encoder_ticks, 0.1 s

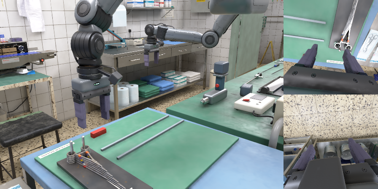R joints 25 -6 -19 77 11 -103 8, 551 -92 972, 0 0 -100, 0 -100 0, 94. L joints 21 106 -84 79 -30 24 73, 128 766 994, 0 0 -100, 10 100 0, 70. Torso joints 583. Base. Camera -383 1188 1278, 59 -74 -31, -78 -62 -1
2334,1977,1834,2920,2178,881,2144,94,2288,3252,1098,2951,1704,2320,2880,70,583,0,0,2048

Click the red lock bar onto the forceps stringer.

2333,1977,1835,2920,2178,881,2144,94,2297,3233,1144,3002,1661,2255,2914,78,583,0,0,2048
